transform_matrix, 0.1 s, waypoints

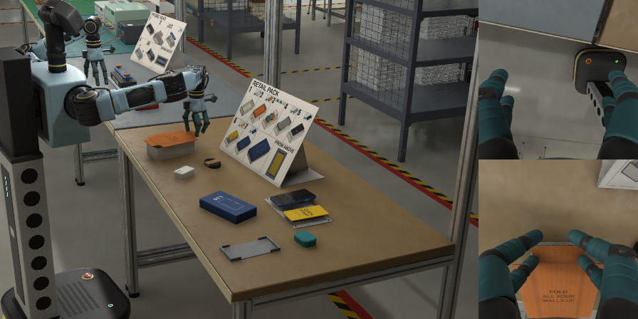R 547 -76 76, -1 1 -100, 3 -100 -1, 27, tips 19 -25 129, 19 19 128, -19 33 131, -19 -33 131. L 330 387 198, 0 0 -100, 0 -100 0, 112, tips 19 66 131, 19 -66 131, -19 -66 131, -19 66 131. Base. Camera -647 -2248 962, 50 78 -38, 84 -54 1
right matrix: 0.999 0.033 -0.009 0.547 0.033 -0.999 0.007 -0.076 -0.009 -0.007 -1.000 0.076; gripper: 0.027; thumb: 0.019 -0.025 0.129; index: 0.019 0.019 0.128; middle: -0.019 0.033 0.131; ring: -0.019 -0.033 0.131
left matrix: 1.000 0.000 -0.002 0.330 0.000 -1.000 -0.002 0.387 -0.002 0.002 -1.000 0.198; gripper: 0.112; thumb: 0.019 0.066 0.131; index: 0.019 -0.066 0.131; middle: -0.019 -0.066 0.131; ring: -0.019 0.066 0.131
base: 0.000 0.000 0.000

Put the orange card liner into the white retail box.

right matrix: 0.999 0.037 -0.008 0.547 0.037 -0.999 0.007 -0.078 -0.008 -0.008 -1.000 0.066; thumb: 0.018 -0.024 0.130; index: 0.019 0.018 0.129; middle: -0.019 0.018 0.129; ring: -0.019 -0.018 0.129
left matrix: 1.000 0.000 -0.001 0.330 0.000 -1.000 0.000 0.387 -0.001 0.000 -1.000 0.198
base: 0.000 0.000 0.001
